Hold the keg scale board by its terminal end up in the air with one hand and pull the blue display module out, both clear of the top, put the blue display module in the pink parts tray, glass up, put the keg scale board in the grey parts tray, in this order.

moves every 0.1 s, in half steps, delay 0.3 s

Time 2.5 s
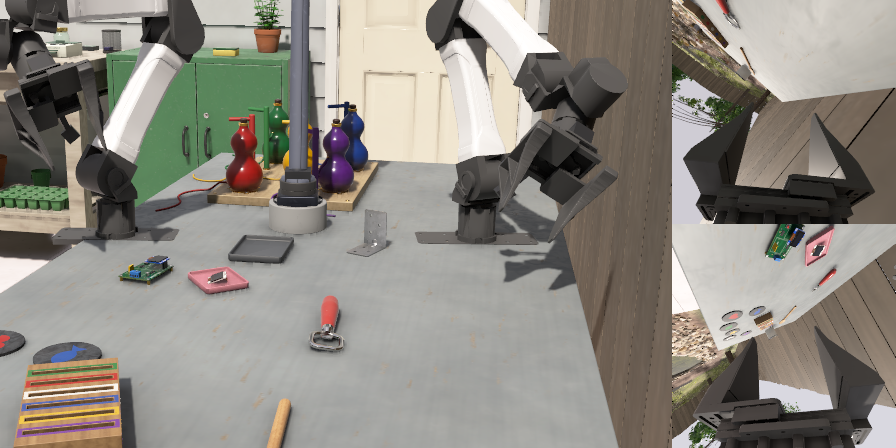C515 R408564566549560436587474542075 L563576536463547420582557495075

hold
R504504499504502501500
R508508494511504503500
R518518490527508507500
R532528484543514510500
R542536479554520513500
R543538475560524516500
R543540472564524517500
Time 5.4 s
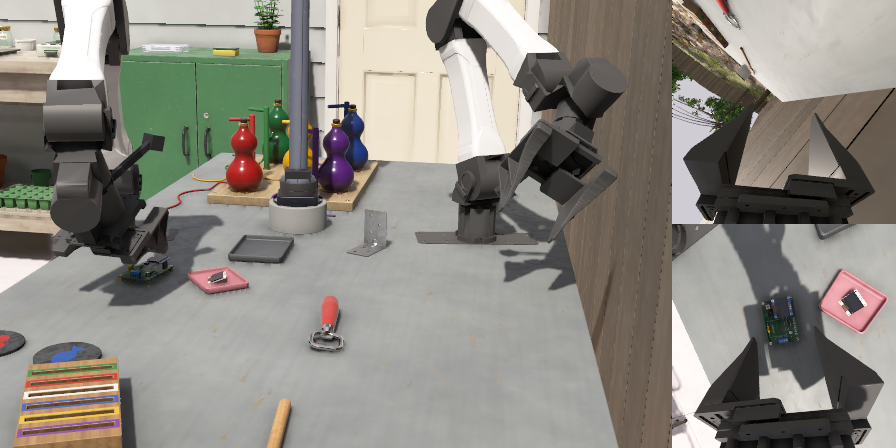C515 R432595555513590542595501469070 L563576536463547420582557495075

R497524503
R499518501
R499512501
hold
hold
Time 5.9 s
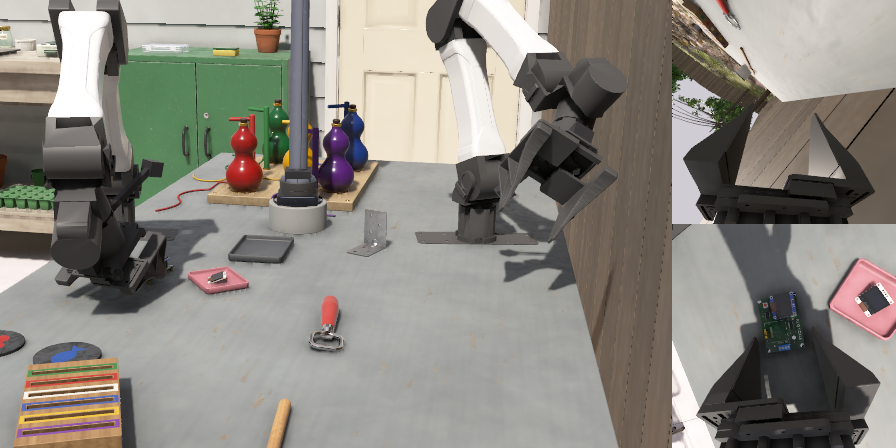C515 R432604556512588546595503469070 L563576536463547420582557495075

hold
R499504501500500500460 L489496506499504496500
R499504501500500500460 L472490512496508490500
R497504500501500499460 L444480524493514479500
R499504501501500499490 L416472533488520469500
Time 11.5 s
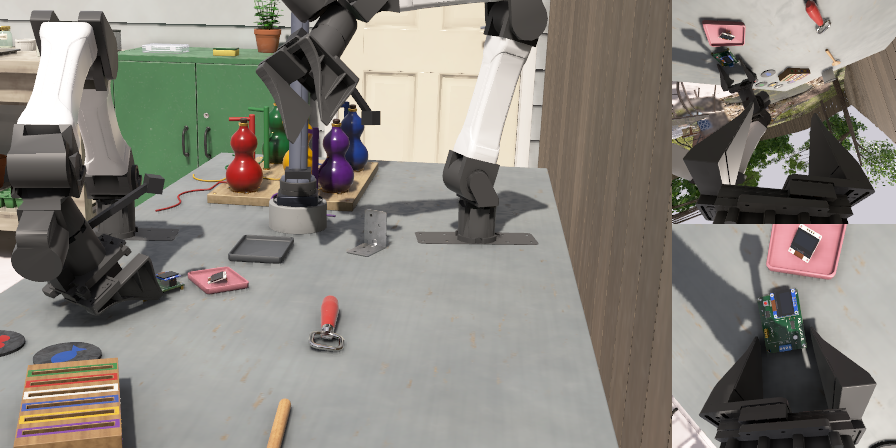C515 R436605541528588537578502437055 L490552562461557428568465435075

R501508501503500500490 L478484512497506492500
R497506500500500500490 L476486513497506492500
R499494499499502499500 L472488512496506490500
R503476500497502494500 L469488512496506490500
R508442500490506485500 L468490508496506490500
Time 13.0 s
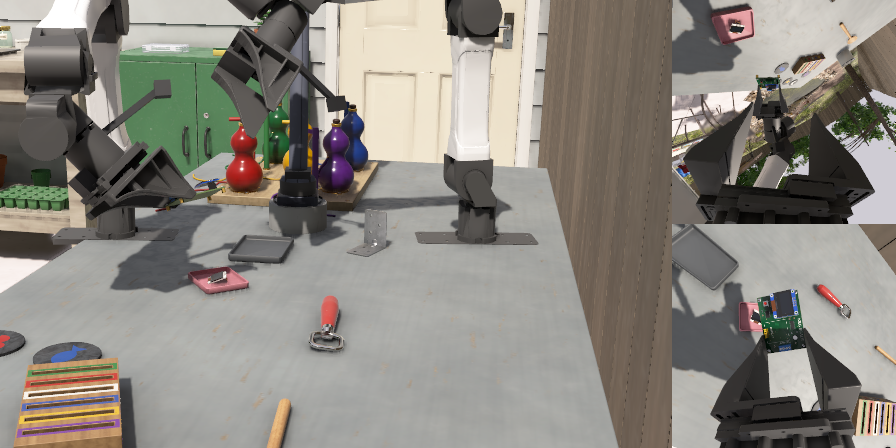C515 R453572543567575503555454430049 L474550564463559429550448431075

hold
hold
hold
L493512490503500503470
L487520479506500506500
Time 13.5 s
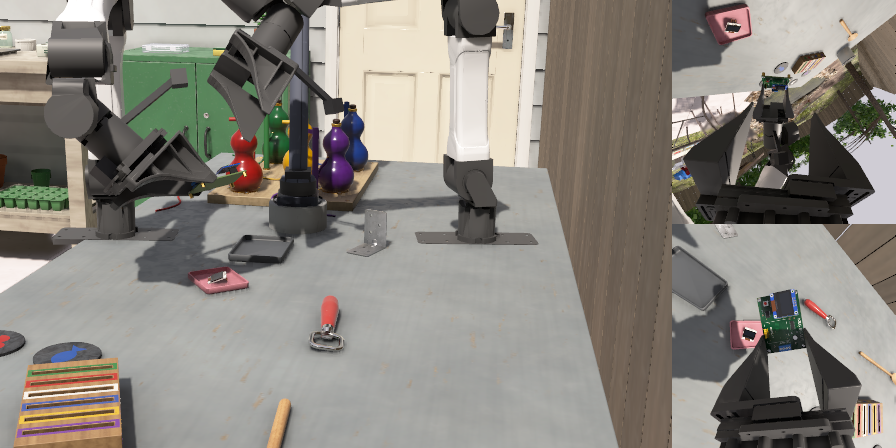C515 R459569544571570498549448430049 L473550562462559428549447431075

L478530465507500510500
L472538457509500511500
L472540454509502511500
L477538458
L487530468503500503500
L493522479
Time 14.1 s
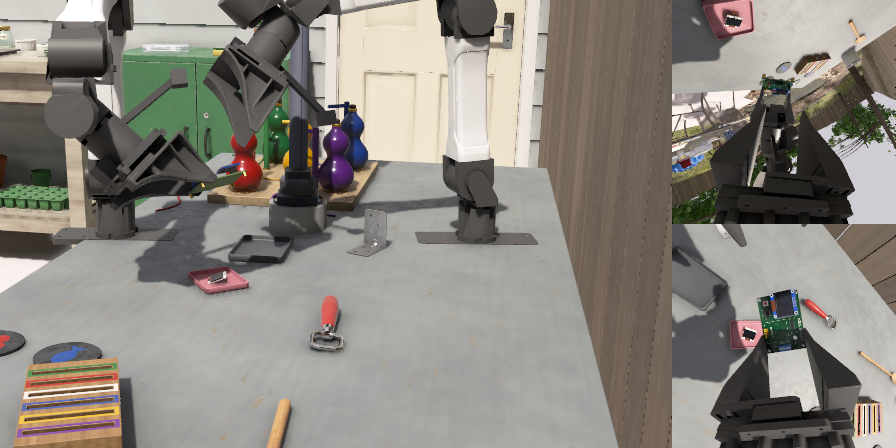C515 R459569544571570498549448430049 L469554557459559431552453429045

L497514489
hold
hold
hold
L499510499501502499496
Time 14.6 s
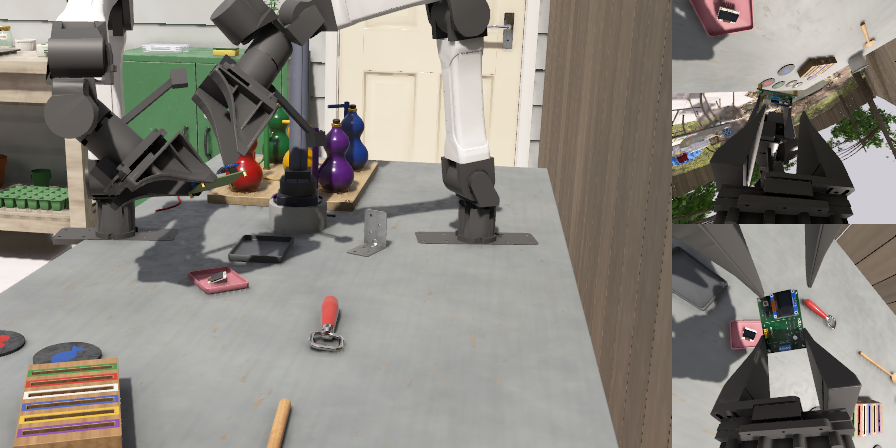C515 R459569544571570498549448430049 L466560550457559432554456428045

L499512499
L497514497501500499500
L497516497
L497516497503498500500
L499512496
hold
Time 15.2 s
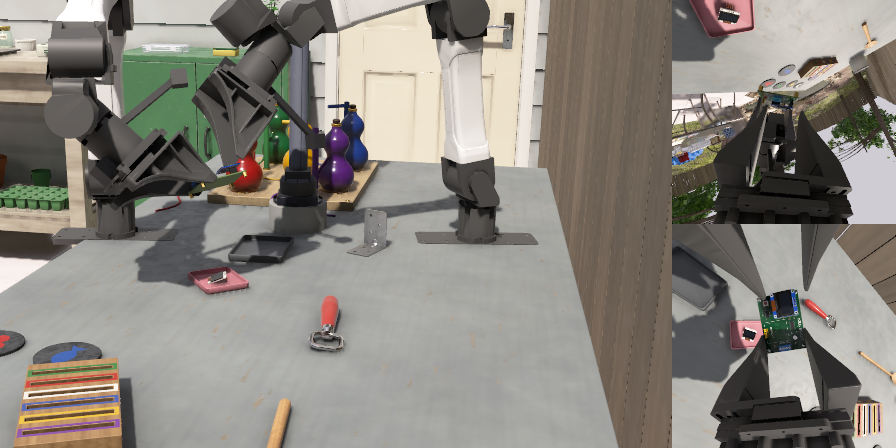C515 R459569544571570498549448430049 L466561550457560432554457428041

L499506499
hold
hold
L499504499500500500500
L497502500
L500500497
L500498497500500500500
L497498500500502500500
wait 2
L499496501
L500494503500502500500
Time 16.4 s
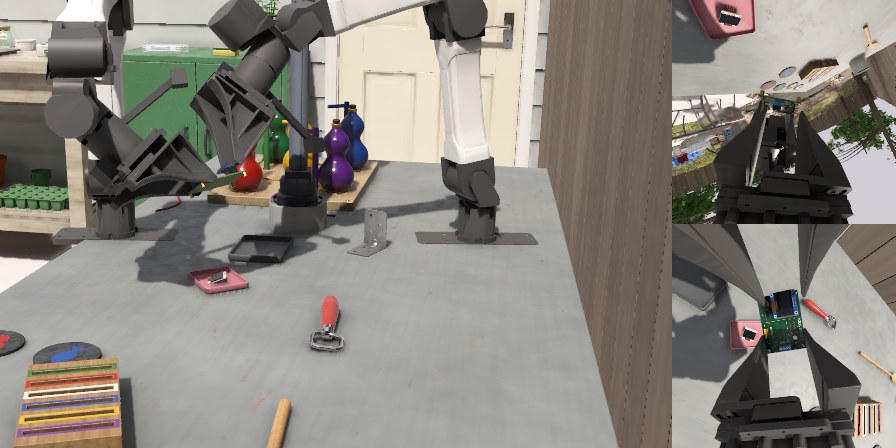C515 R459569544571570498549448430049 L465562550457560433554457427041

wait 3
L500492500
L499490501
hold
L501492499500500503500
hold
hold
L497498500
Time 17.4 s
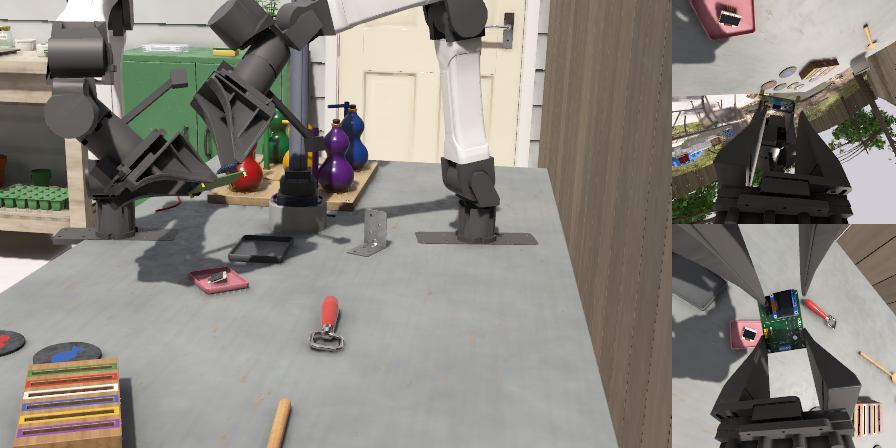C515 R459569544571570498549448430049 L465562550457560433553457427041

L496500499501500501500
L494502497
L493502496501498501500
hold
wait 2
L501504496500498497500
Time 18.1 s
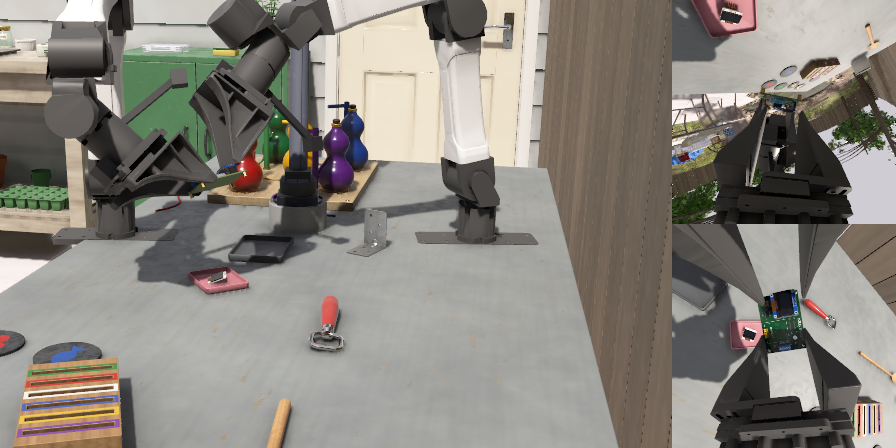C515 R459569544571570498549448430049 L465562550456560433554458427041

L504506496
L504506496499496499500
hold
hold
hold
L501504499501500499482
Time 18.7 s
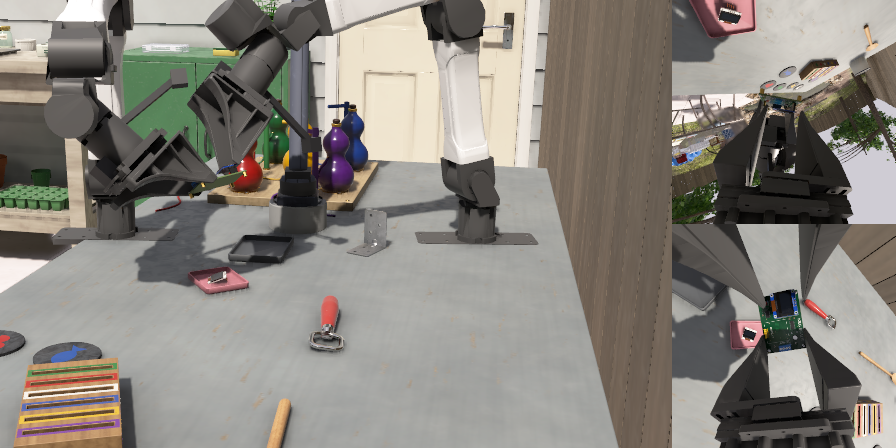C515 R459569544571570498549448430049 L464562550457560433554457428041

hold
hold
L501504499
hold
L501504499500498500495
hold
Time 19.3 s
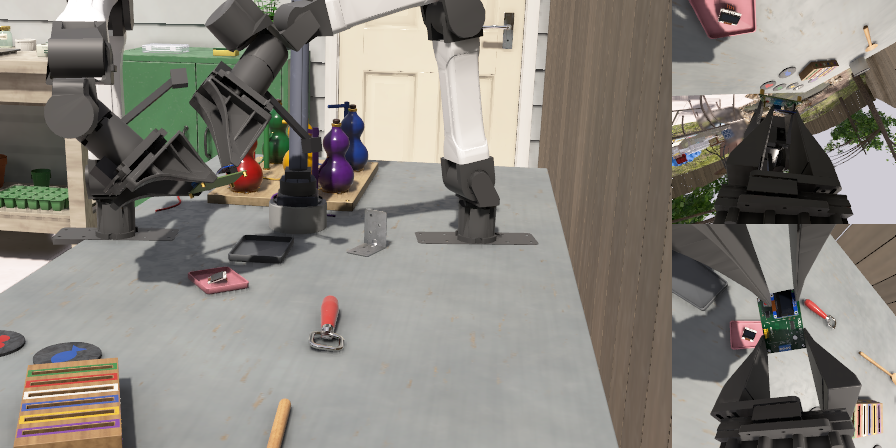C515 R459569544571570498549448430049 L465562549458561433554457428026

hold
R503496503 L500502497
R501504499499500501500 L493490499497500503500
R499512496497502506500 L487476496495500511500
R493522490497504511500 L477460495492502517500
R488530486497504514500 L469446495491502521500
R487534482496504516500 L463432495488504527500
R485540480495504520500 L457418495486504531500
R483544478495506520500 L452410495484504534500
R480548475495508523500 L449400495482506539500
R480550475493506524500 L445394497482506541500
R477554472493508527500 L442388497481506543500
R477556472 L441384498480506544500
R474556469495508528500 L438382498481508546500
L450394497484506540500
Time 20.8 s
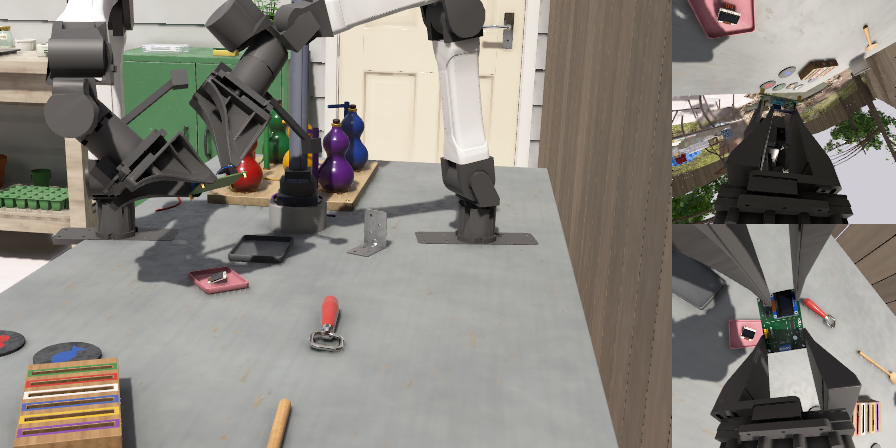C515 R458570544570571496549448430049 L464561550457560432555458428026

R488522489 L477434498
hold
hold
R484500490497504503500 L501492504501506501500
R467496491497506503500 L510496513506514500500
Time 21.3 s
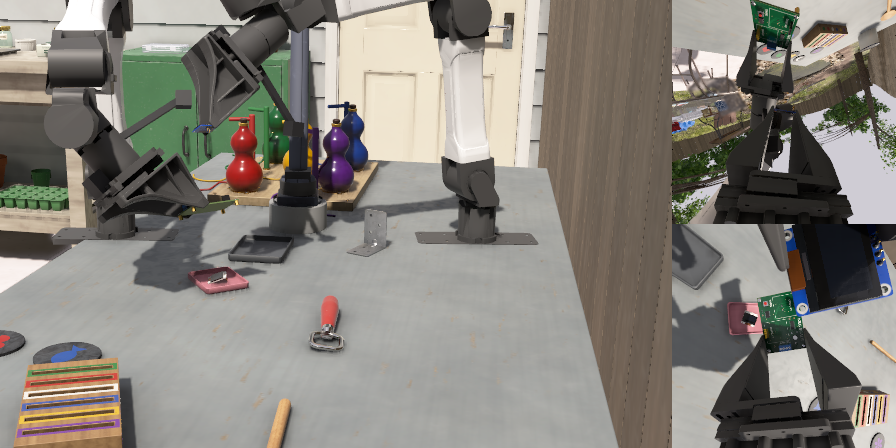C515 R455576540562578494553453430049 L457547550445545430561464429026

R439490508499512501500 L519518524514526500500
R416482533499516501500 L527548521523536497500
R407482566500518500500 L519578512530544495500
R415488588501518499500 L499594504532550495500
R434502592503516497500 L487600499532552495500
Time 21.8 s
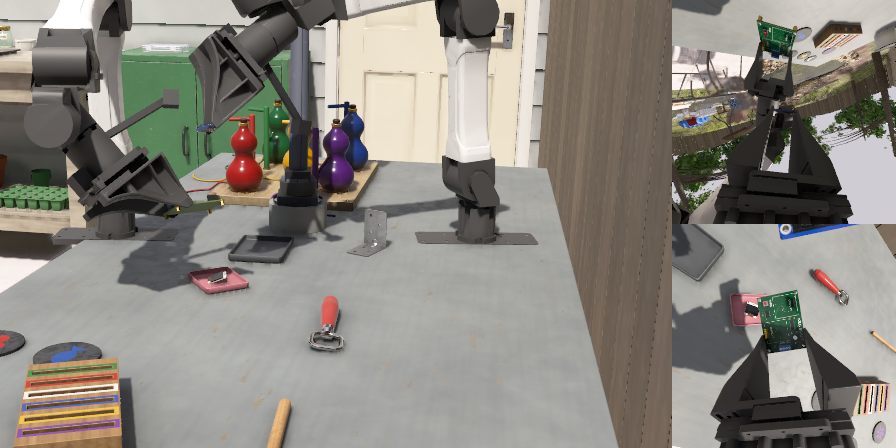C515 R448576541561579491550453427049 L459549552437549439552468421026

R449510579503514497500 L483602495532552495500
R469514553500510497500 L486598495532550495500
R484512531500506497500 L489590495530546495500
R495508514 L493572496525538497500
L496556496520530497500
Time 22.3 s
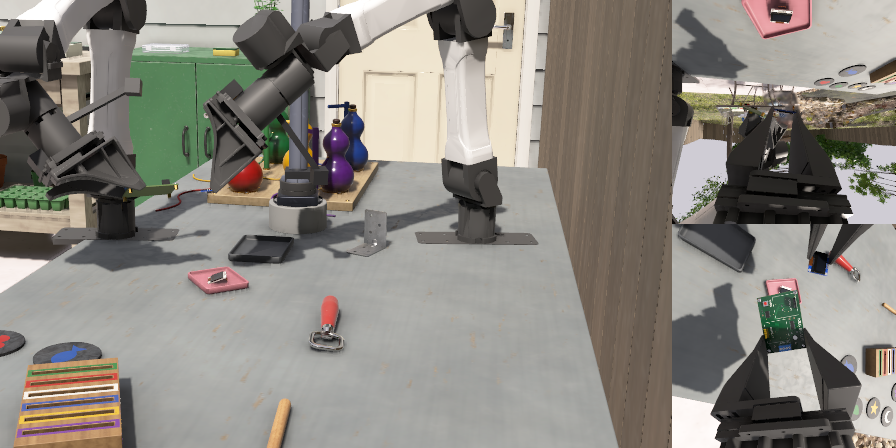C515 R431575559559579484540454421049 L458572553424563483514490401026

L499538499516520498500
L500526500510514498500
hold
L499508499
hold
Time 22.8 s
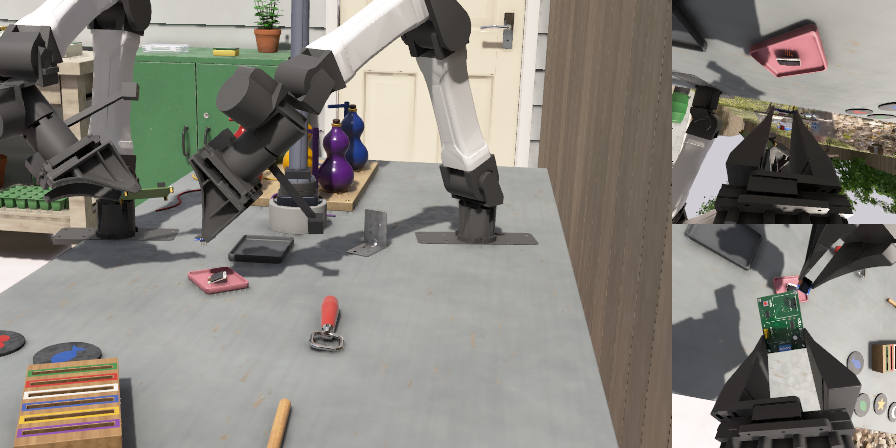C515 R429577561559579483539454420049 L457586552425565514488507401026

hold
L500506500
L499514504
L499526504500502497500
L502534507
L500538508501502496500
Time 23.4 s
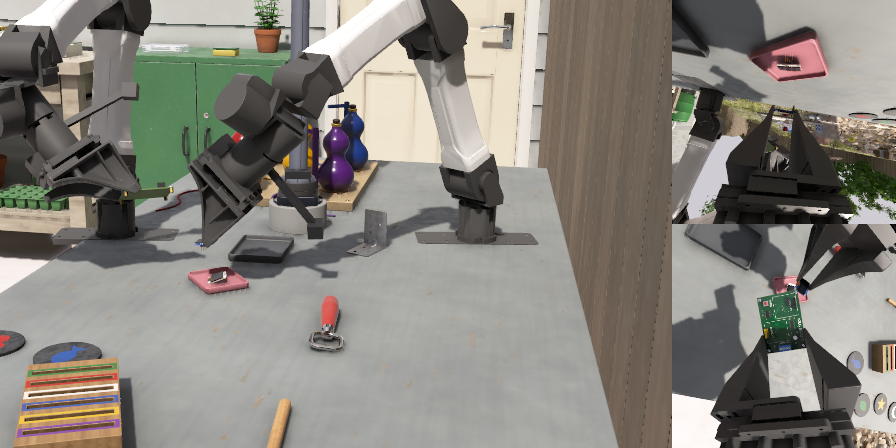C515 R429577561559579483539454420049 L456587553426565516486508401026

L500538508500502497500
L497538506
L499538504499502499500
L500534503
L500528500
